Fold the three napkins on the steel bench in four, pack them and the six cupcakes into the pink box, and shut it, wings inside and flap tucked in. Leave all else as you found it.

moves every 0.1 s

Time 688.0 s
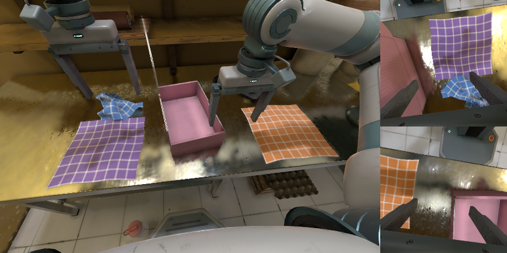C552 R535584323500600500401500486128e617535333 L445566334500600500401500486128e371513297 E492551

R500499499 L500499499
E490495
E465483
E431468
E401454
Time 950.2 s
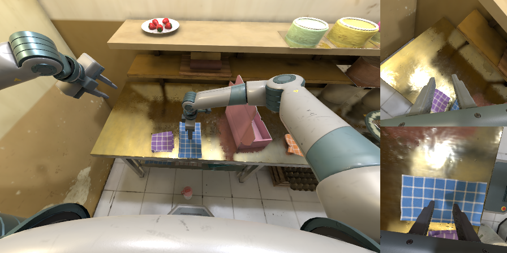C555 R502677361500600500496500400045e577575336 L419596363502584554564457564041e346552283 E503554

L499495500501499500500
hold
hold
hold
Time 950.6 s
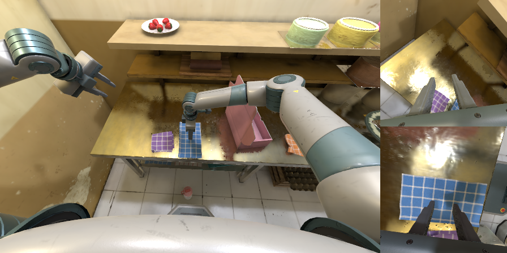C555 R502677360500600500498500400045e577575336 L419595363501584555563457564041e346551283 E503554

hold
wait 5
R501507500
R500516500
R500524501
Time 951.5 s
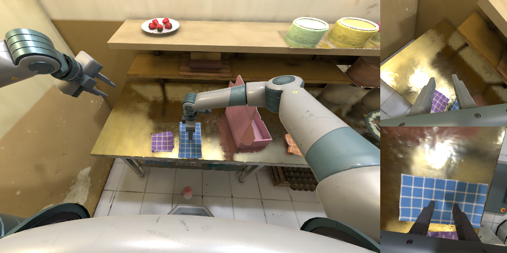C555 R502679361500600500498500400045e577577336 L419595363501584555563457564041e346551283 E503554

R499525501
R500521501
R501516499
R501512499 L502498498
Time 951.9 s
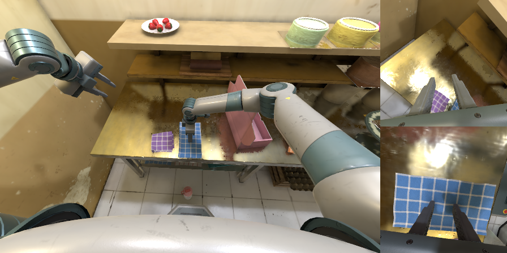C555 R502687361500600499498499400045e574582334 L419595363501584555563457564041e346551283 E503554

R501511499
R500507499
R499503499501500500494
Re495499501
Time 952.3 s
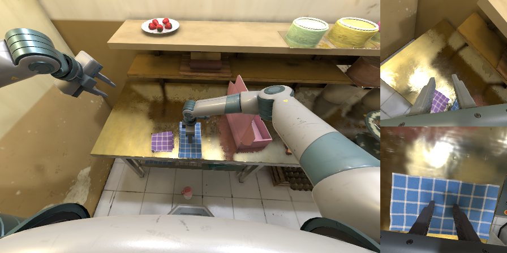C555 R502690361500600500498500400044e573584334 L419595363501584555563457564041e346551283 E503554

R499500499500500500490
R499500499
R499500499500500500490
R499500499500500500490 L501499499
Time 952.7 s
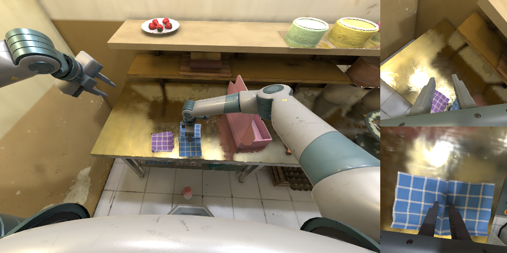C555 R501690361500600500498500400025e573583334 L419595363501584555563457564041e346551283 E503554

R499500499500500500493
R499500499
R499500499500500500493
R499500499
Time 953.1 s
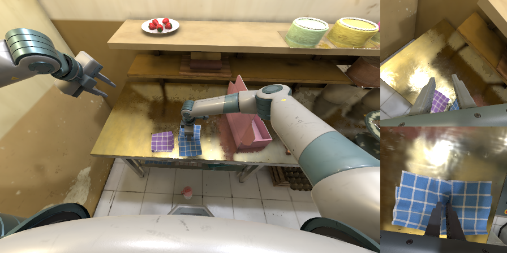C555 R500690361500600500498500400012e572583334 L419595363501584555563457564041e346551283 E503554

R499500499500500501496
hold
R500500499500500500495
R499500499
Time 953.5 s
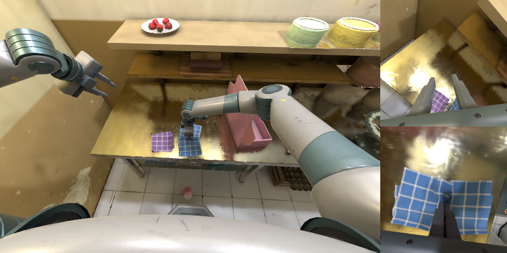C555 R500690361499600500498500400002e572584334 L419595363501584555563457564041e346551283 E503554

hold
R499499499
R499498499
R500494499
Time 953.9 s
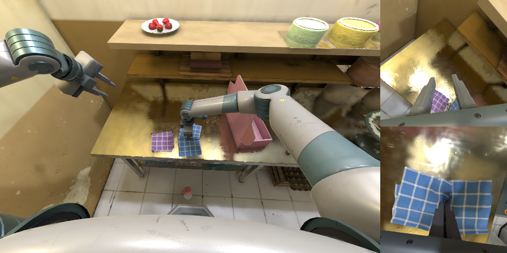C555 R499690361500600500498500400002e571583334 L419595363501584555563457564041e346551283 E503554

R500489499
R501484499
R501483499
R501488498
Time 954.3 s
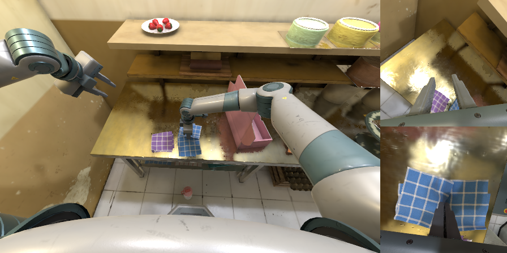C555 R499686361500600500498500400002e572581335 L419595363501584555563457564041e346551283 E503554

hold
hold
hold
R501501499 L506505499498499498500
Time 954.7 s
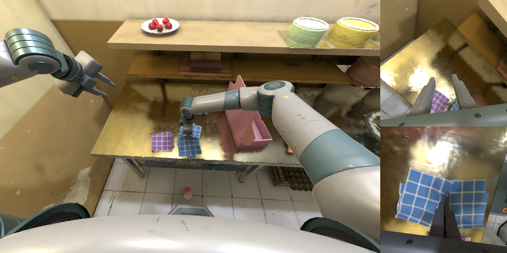C555 R499684361500600500498500400002e572580335 L419595363501584555563457564041e346551283 E503554

R502503499 L511511498497498496500
R502505499 L517519498495497493500
R503507499 L520523498495496491500
R503508499 L523527498493496489500
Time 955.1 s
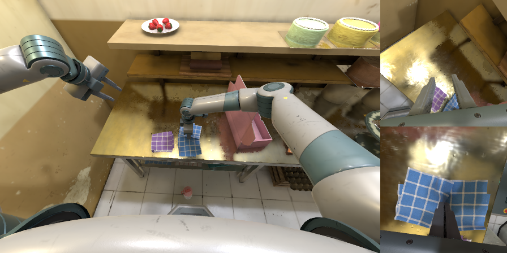C555 R500686361500600500498500400002e572581335 L424601363506586550557455569041e347553285 E503554

R502508499 L525530498493495488500e506511510
R502508499 L527533498492495487500e506512510
R502507499500500501510 L528535498492494486500
R503504499501500501506 L530537498491494485500
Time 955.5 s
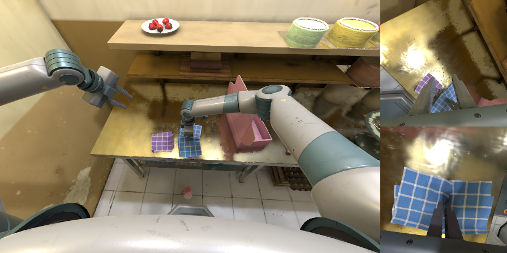C555 R500689361500600500498499400012e572584334 L432613363517589543546454576041e349558288 E503554

R503501499501500500507 L531537498491494485503
R503499499 L532538498491494486500
R503499499500500500508 L532538498491494487500
R503499499 L531538498490494487500
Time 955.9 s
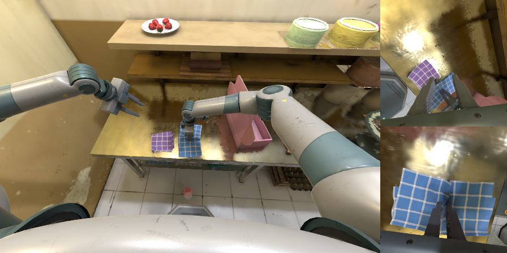C555 R501690361500600500498500400012e573584334 L443627363529589535532457584044e352565292 E503554

R503499499500500500515 L531536498490495488500e512521513
R503499498500500500500 L530534498491495490500e513519514
R503499499500500500506 L529533498492495491500
L527532498492495493500
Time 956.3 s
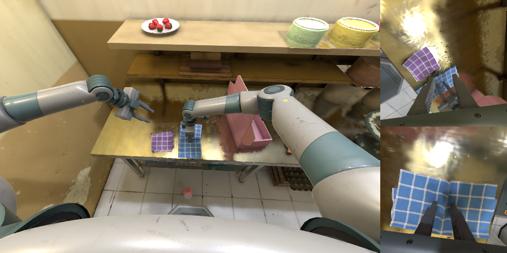C555 R502690361500600500498500400033e573584334 L452639362538588527522463590044e356572296 E503554

R502499499500500500507 L527531498491496493500
R502499498 L527531498491496494500
R502498499500500500504 L528532498490496494500
R502494499 L529533497490496495500
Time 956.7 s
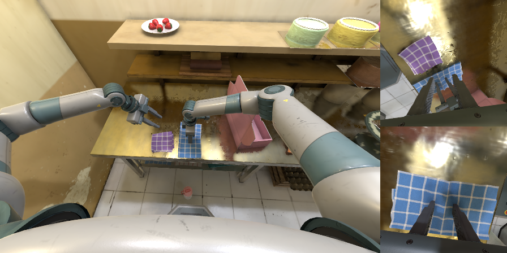C555 R502689361500600500498500400044e574584334 L461650362544588519515472595044e362579301 E503554

R502489499500500500503 L529533497490496495500e523521517
R502481499e503487504 L529533497490496495500
R502476499500500500503e503483505 L528532498490496495500
R502475499 L527531498490496496500
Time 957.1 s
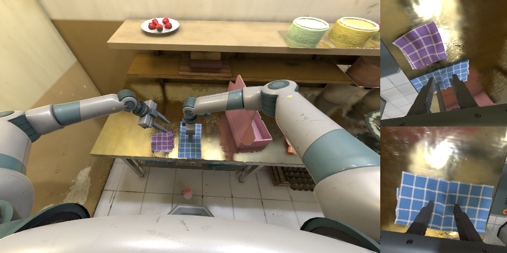C555 R502683361500600500498500400050e575580335 L471661362548587510509483598044e369586306 E503554

R502478498 L526530498491497496500
R502485498 L525528497491497496500
R502491499500500500504 L523525498492497496500
R502495499 L521522498493497497500
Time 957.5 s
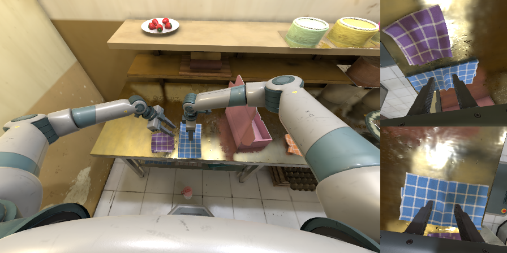C555 R503679361500600500498500400054e576576336 L479671361552585503505494600044e377593309 E503554

R502497499 L518519498494497497500
L514516498495498498500
R502498499 L511512498
L507506499498499499500
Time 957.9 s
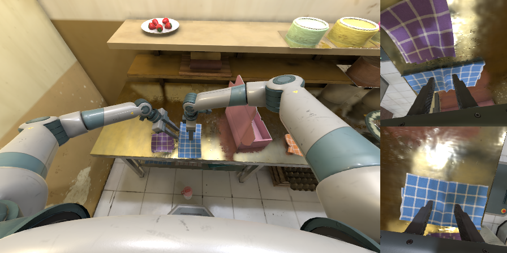C555 R503678361500600500498500400054e577576336 L483676361554584499503499600044e382598311 E503554

R501499499500500500503
hold
hold
hold
hold
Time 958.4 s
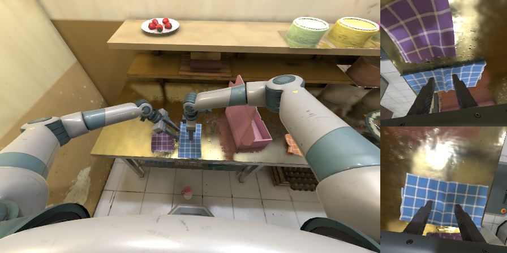C555 R503678361500600500498500400057e577576336 L484677361555584499503500600044e382599311 E503554

R501504498500500500495 L503504499
R501510498500500500491 L506510499
R501514498 L508515498
R501516499500500501496 L508516498
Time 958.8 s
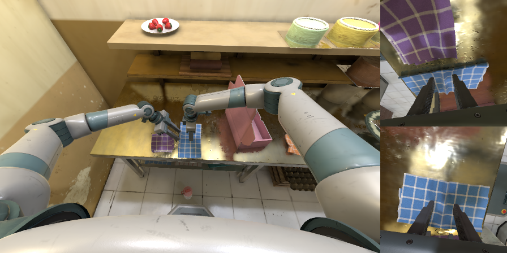C555 R503682361500600500498500400044e576577335 L485680361555584498503500600044e384600311 E503554

R501515499 L508515498
R501516498 L508515498
R501513498 L506513498
R500511499 L505511499
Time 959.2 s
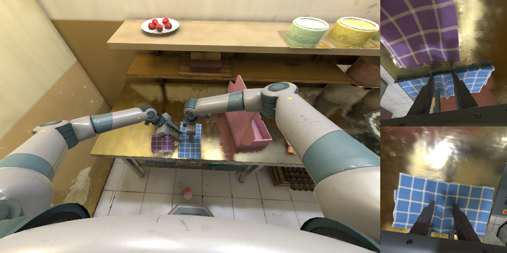C555 R503687361499600499498499400044e575581334 L487686361555584499503500600044e387603311 E503554

R500509499 L503509499
R501508499 L503508499
R502505499 L502506499
R503502499501500500494 L502502499500500500490
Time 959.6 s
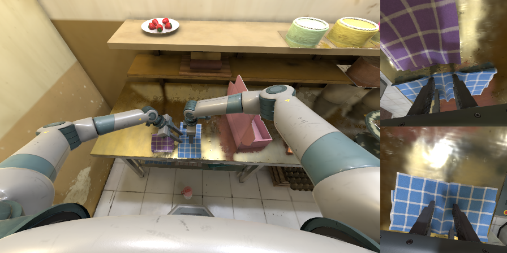C555 R503690361499600500498500400043e575584334 L488688361555584499503500600044e388605311 E503554

L502502499500500501490
R503500499500500500490 L503502499500500501490
R503500500500501500490
R503500500500501500496 L502502499500500500492
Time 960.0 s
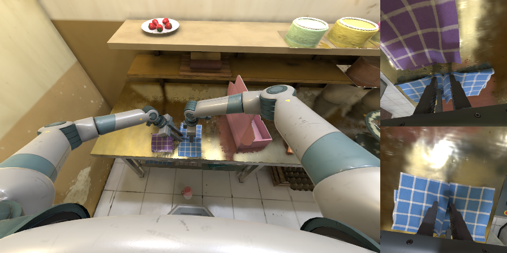C555 R503690361499600500498500400025e575584334 L489688361555584499503500600023e389605312 E503554

R503500499 L502502498
R503500499500500500492 L503502498500500500494
R503500499
R503500499500500500495 L503501498500500501493
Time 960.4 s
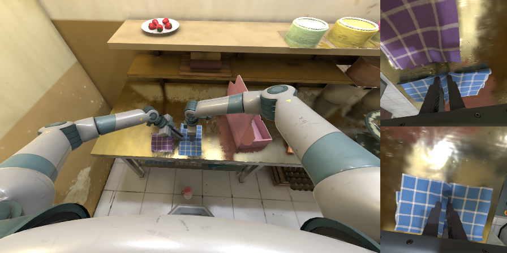C555 R504690361499600500497500400012e576583334 L489688361555584499503500600012e389605312 E503554

R503500499
R504500499500500500495 L502501499500500501496
L502501499
R504500499500500500495 L502501499
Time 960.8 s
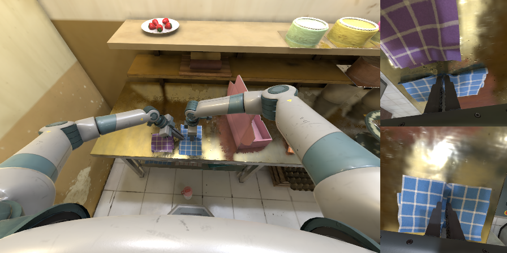C555 R504689361499600500497500400010e576583334 L490688361555584499503500600007e389605312 E503554

R504500499500500500495 L502501499
R504500499500500500495 L502501499
R504500499 L502501499
R504499499 L502500499
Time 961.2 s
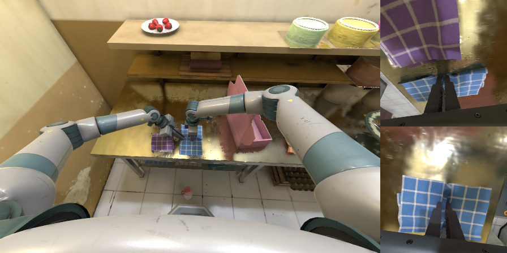C555 R505689361499600500497500400010e577583334 L491688361555584499503500600007e390606312 E503554

R503494499 L501495499
R503489499e500491503 L501489499
R501484499 L500484499500500500495
R501482499 L501481499
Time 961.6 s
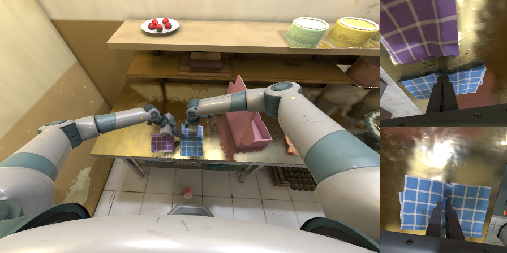C555 R506686361499600500497500400010e578581334 L491685361555584499503500600002e389604312 E503554

R501482498 L500482498
R501481499 L500482498
R500482499 L501482499e497490505
R500483499 L501483499
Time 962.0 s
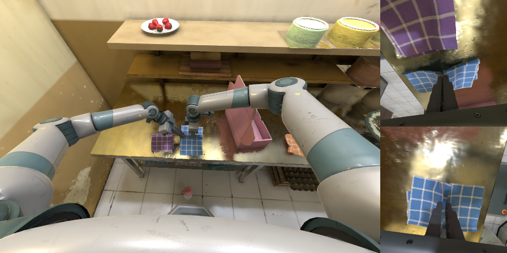C555 R506680361499600500497500400010e579577335 L491679361555584499503500600002e387602313 E503554

R500488498 L501488499
R501493499 L501493498
hold
hold
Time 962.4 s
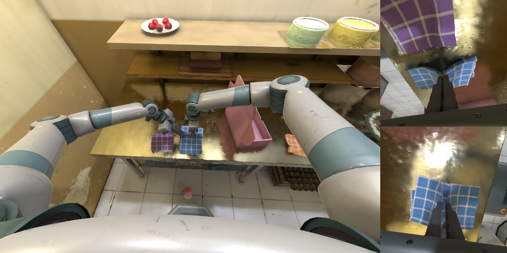C555 R506678361499600500497500400010e580575335 L491677361555584498503500600002e387600314 E503554

hold
R501494499 L501494499
R501488499 L501487499
R501479499 L501479499
R500475498 L501474499
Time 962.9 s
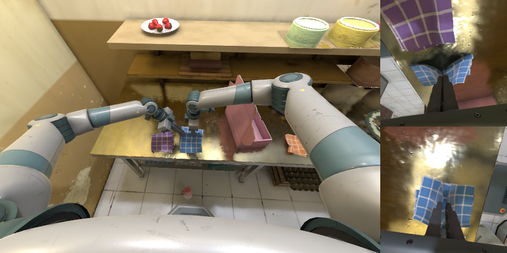C555 R506674361499600500497500400010e581574336 L491672361555584499503500600002e386598314 E503554

R501471499 L500472499
R501470499 L500470499
R501470499e503480503 L500470499
R501472499 L501472499
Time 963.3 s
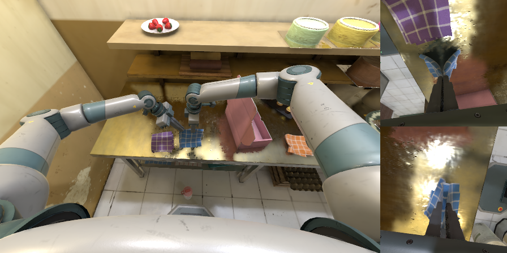C555 R506664361499600500497500400010e582568336 L491663361555584499503500600002e384594315 E503554

R501477498 L501477498
R501482498 L501482498
R501489498 L501489499
L501494499
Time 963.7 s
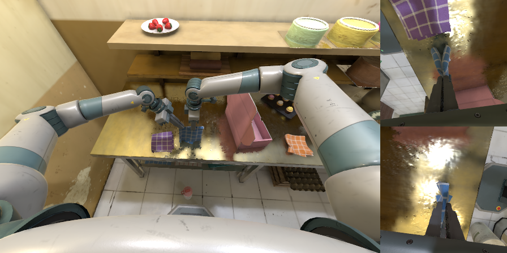C555 R506659361499600500497500400010e583563337 L491657361555584498503500600002e383591316 E503554

hold
hold
hold
hold
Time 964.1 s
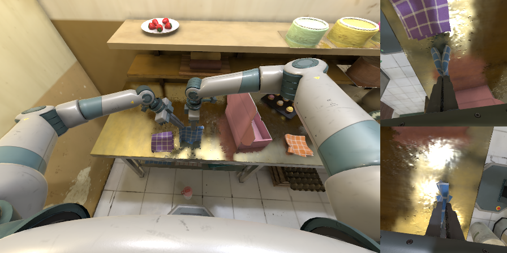C555 R506659360499600500497500400010e583563337 L491657361555584498503500600002e383591316 E503554

hold
hold
hold
hold
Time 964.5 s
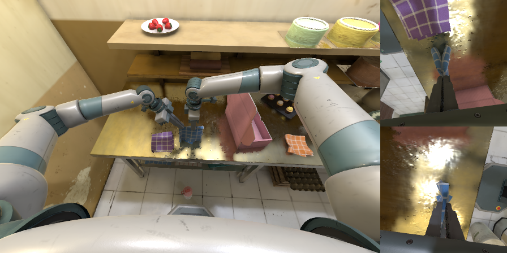C555 R506659361499600500497500400010e583563337 L491657361555584498503500600002e383591316 E503554

hold
hold
hold
hold
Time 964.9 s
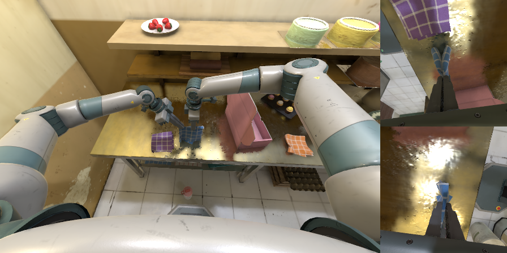C555 R506659360499600500497500400010e583563337 L491657361555584498503500600002e383591316 E503554

hold
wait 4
R500499499500500500510 L501499499500500497500
R500500499500500500520 L501498499500500494500
R500501499 L501497499500500491500
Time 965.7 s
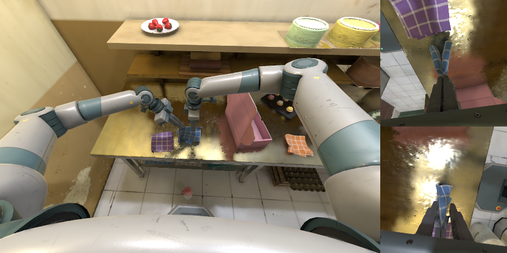C555 R505659361499600500497500400030e583563337 L491657361558582498503500600002e382592315 E503554

R501502499 L500496499500500490500
R500504499 L501497499500500491500
R500506499 L501498499500500492500
R498510499 L501498499500500494500
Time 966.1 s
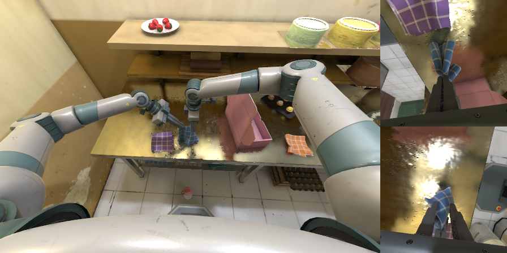C555 R505661361499600500497500400030e583564337 L491656361566575498503500600002e379594311 E503554

R497513499 L501498499500500495500
R496514499 L501498498500500496500
R496514499500500500503 L501498499500500496500
R497512499
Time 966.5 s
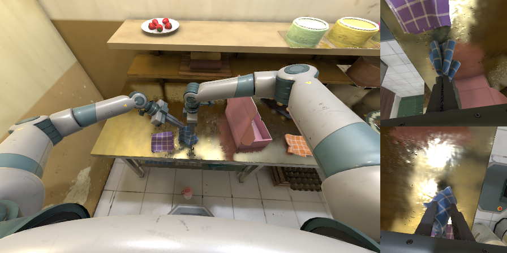C555 R504666361499600500497500400033e581567337 L491656361570572498503500600002e378596309 E503554

R498510499 L501498499500500498500
R499506499501500500497
hold
hold
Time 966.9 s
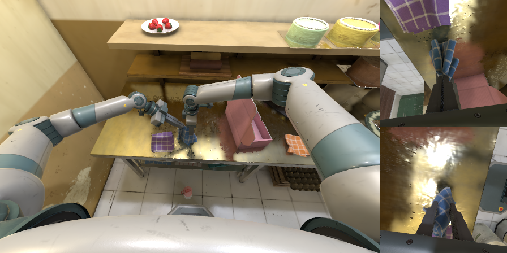C555 R503668361500600500497500400030e580569337 L491656361571571498503500600002e378596309 E503554

R501499499500500500500
hold
hold
hold
